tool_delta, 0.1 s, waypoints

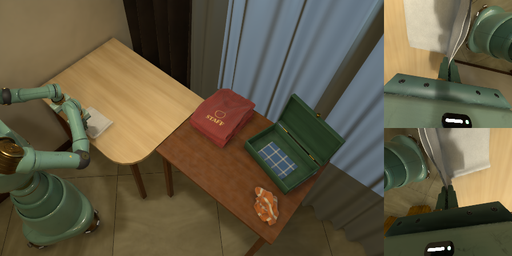R -581 1481 939, 4 100 5, 66 -7 75, 3. L -703 1484 1043, 3 100 4, -65 5 -76, 3. Base. Camera 1615, 1 84 54, 100 -2 0

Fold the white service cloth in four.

R501500499500499500503 L500500499501500500499 B499500500
